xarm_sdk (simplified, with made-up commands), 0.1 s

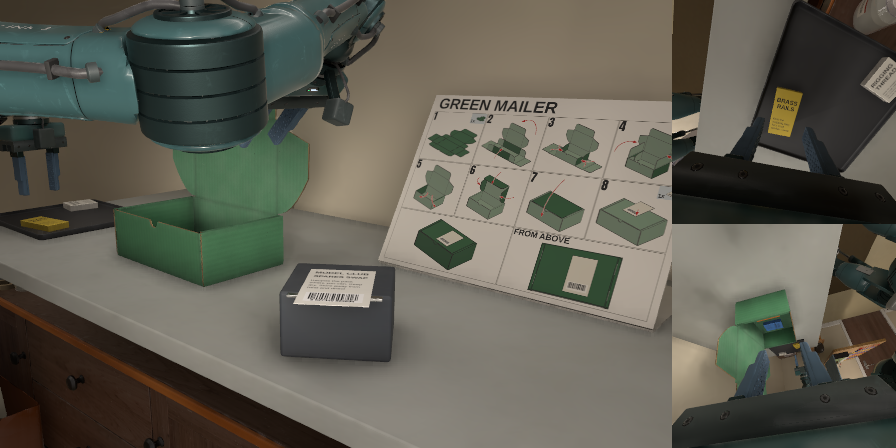R 471 -237 1084, -1 71 -70, -100 -1 1, 44. L 433 395 945, 1 -2 -100, 98 21 0, 54. Base. Camera -48 -865 1159, 70 67 -23, 69 -72 0
right.set_servo_cartesian([470.8, -237.1, 1084.4, 179.5, 45.6, -90.1])
right.set_gripper_position(339)
left.set_servo_cartesian([432.6, 394.7, 944.5, 179.7, 1.0, 101.9])
left.set_gripper_position(414)
base.move(0.0, 0.0, 0.0)

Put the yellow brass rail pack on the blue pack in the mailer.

right.set_servo_cartesian([470.8, -237.1, 1084.3, 179.5, 45.6, -90.1])
left.set_servo_cartesian([434.0, 394.7, 908.5, 179.7, 1.0, 101.9])
base.move(0.1, -0.2, 0.0)
